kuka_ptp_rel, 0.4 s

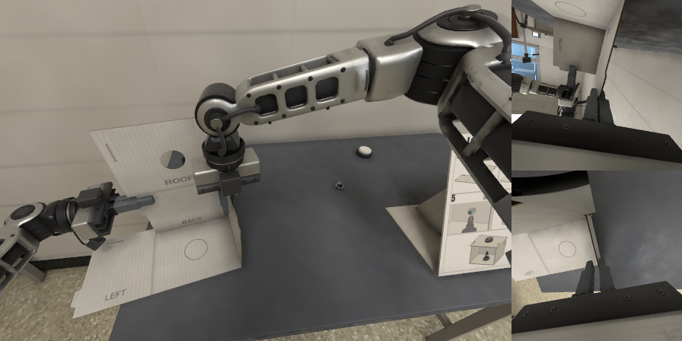R joints 106 24 -108 103 -78 76 -105, 408 -57 133, 0 0 -100, 1 -100 0, 10. L joints 34 35 -34 73 135 -74 89, 487 112 126, 1 -100 0, 100 1 1, 1. Torso joints 403. Base. Head -17 40. Camera 121 -25 466, 73 -22 -64, -29 -96 0

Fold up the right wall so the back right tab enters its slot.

R: PTP_REL {A1 0.02, A2 -0.99, A3 -0.12, A4 -0.54, A5 0.00, A6 0.59, A7 0.39}
L: GRIP(0.0)
